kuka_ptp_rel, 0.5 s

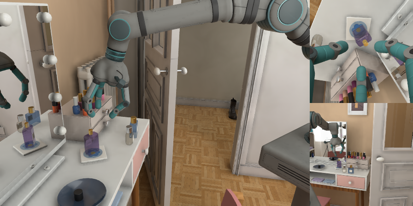R joints -58 38 12 52 -2 62 8, 496 617 185, 18 22 -96, 61 74 28, 57, tips 0 -38 179, 33 19 179, -33 19 178. Camera -207 897 503, 76 -54 -37, -57 -82 2

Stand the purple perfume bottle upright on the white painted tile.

PTP_REL {A1 -0.27, A2 -7.90, A3 2.31, A4 7.54, A5 -0.12, A6 -1.94, A7 0.38}
GRIP(57.2)
